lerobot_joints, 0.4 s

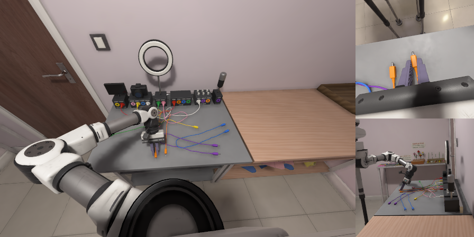R joints -67 92 106 114 71 96 132, 551 84 817, -53 -2 -85, -4 100 0, 12. Torso joints 622. Base. Camera 249 -7 1412, 67 -6 -74, -9 -100 0
{"j1.pos": -67.4, "j2.pos": 92.3, "j3.pos": 106.3, "j4.pos": 114.4, "j5.pos": 70.6, "j6.pos": 95.7, "j7.pos": 132.4, "grip.pos": 11, "t1.pos": 622.2, "forward.pos": 0.0, "left.pos": 0.0, "turn_left.pos": 0.0}

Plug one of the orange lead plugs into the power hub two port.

{"j1.pos": -69.8, "j2.pos": 94.8, "j3.pos": 101.4, "j4.pos": 113.5, "j5.pos": 63.5, "j6.pos": 95.6, "j7.pos": 124.2, "grip.pos": 0, "t1.pos": 622.2, "forward.pos": 0.2, "left.pos": 0.0, "turn_left.pos": 0.0}
